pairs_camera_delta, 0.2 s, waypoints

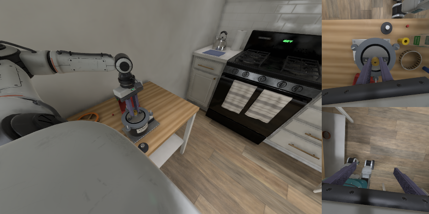R 315 191 98, 0 74 67, 71 47 -52, 128. L -143 25 582, 0 74 67, -61 53 -59, 25. Base. Head 45 42. Camera 562, 0 -74 -67

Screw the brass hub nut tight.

R: position x=+0 y=+0 z=+0 | L: position x=+1 y=+0 z=-2 rotation rx=+0.0 ry=+19.7 rz=+17.7 grip=-25 | base forward=+0 left=+0 turn_left=+0.0
